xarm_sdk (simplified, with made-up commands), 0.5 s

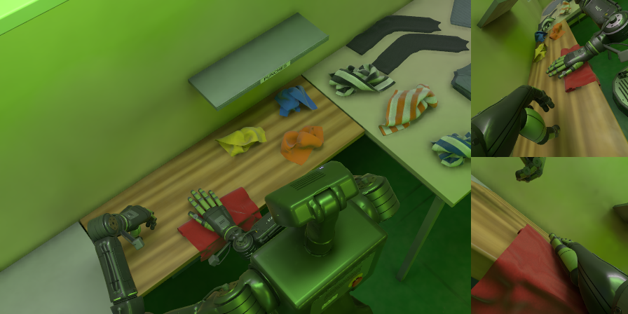R 458 51 763, 55 0 -83, 83 0 55, 28, tips 55 104 75, 26 141 100, 5 153 102, -18 144 98, -40 123 85. L 488 249 893, -1 -1 -100, -34 94 0, 35, tips 15 -22 125, 24 -72 125, 6 -72 125, -10 -41 66, -21 -39 59. Base. Camera -325 439 2433, 46 -31 -83, -62 -79 -5
right.set_servo_cartesian([457.9, 51.0, 763.5, 146.4, -0.1, 90.0])
right.set_gripper_position(252)
right.move_thumb(55.5, 103.5, 74.8)
right.move_index(26.4, 140.8, 100.4)
right.move_middle(4.5, 153.2, 102.2)
right.move_ring(-17.9, 144.4, 97.7)
right.move_little(-40.4, 122.6, 85.2)
left.set_servo_cartesian([488.0, 248.9, 893.0, -179.7, -0.4, -160.3])
left.set_gripper_position(310)
left.move_thumb(15.0, -22.0, 124.6)
left.move_index(23.7, -72.0, 125.4)
left.move_middle(6.3, -72.1, 125.0)
left.move_ring(-9.9, -40.6, 65.7)
left.move_little(-21.4, -39.0, 59.5)
base.move(0.0, 0.0, 0.0)

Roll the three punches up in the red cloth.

right.set_servo_cartesian([412.5, 50.7, 762.5, 146.4, -0.1, 90.1])
right.set_gripper_position(254)
right.move_index(26.6, 143.2, 97.2)
right.move_middle(4.6, 153.3, 102.0)
right.move_ring(-18.0, 144.4, 97.7)
right.move_little(-40.3, 122.7, 85.1)
left.set_servo_cartesian([487.9, 248.9, 893.1, -179.7, -0.4, -160.3])
left.set_gripper_position(308)
left.move_thumb(15.3, -21.3, 123.8)
left.move_index(23.8, -72.4, 125.9)
left.move_middle(6.5, -72.5, 125.3)
left.move_ring(-9.9, -40.6, 65.5)
left.move_little(-21.2, -39.1, 59.5)
